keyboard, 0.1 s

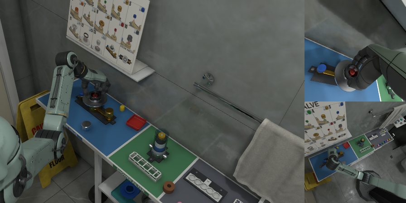R -164 882 1072, 4 100 1, 82 -4 57, 52, tips 18 17 149, 31 89 150, 8 88 150, -13 51 67. Camera 988, 8 64 76, 99 -12 0

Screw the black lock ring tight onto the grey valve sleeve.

> r1 s1
